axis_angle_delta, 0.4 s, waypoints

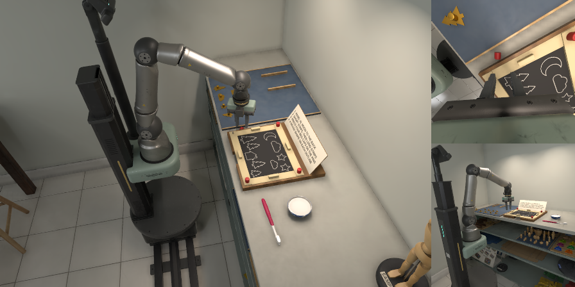R 443 -102 74, 0 0 -100, 91 -42 0, 30. Base. Camera 232 -1123 1010, 6 70 -71, 98 -16 -8

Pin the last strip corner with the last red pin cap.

position: 0.5 3.6 -2.5; rotation: -0.01 0.00 1.00 14.2
base: 0.0 0.0 0.0
